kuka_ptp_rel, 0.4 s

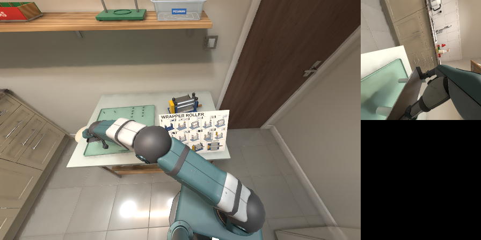R joints -75 55 67 9 -45, 267 747 174, 50 21 -84, -34 94 4, 67, tips 21 -13 122, 24 102 126, 6 35 76. Torso joints 660. Base. Camera 12 190 803, 59 13 -80, 21 -98 0

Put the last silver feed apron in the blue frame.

PTP_REL {A1 2.75, A2 -15.22, A3 17.49, A4 -2.56, A5 1.66}
GRIP(96.0)
